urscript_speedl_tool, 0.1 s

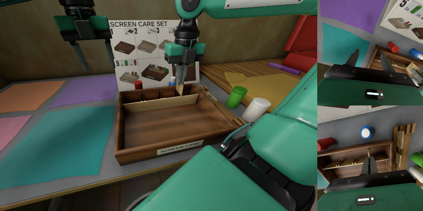R 78 181 352, 1 100 0, 97 0 23, 3. L -186 120 337, 0 100 -1, 92 0 39, 66. Base. Head -36 40. Camera 279, 0 65 76, 100 0 0

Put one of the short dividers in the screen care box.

speedl(in_tool([0.000, -0.004, 0.016, 0.00, 0.00, 0.00]), a=5) # right
rq_move(255) # right
speedl(in_tool([0.000, 0.000, 0.000, 0.00, 0.00, 0.00]), a=5) # left
rq_move(102) # left
set_base([0.000, 0.000, 0.00])
set_head([0.00, 0.00])
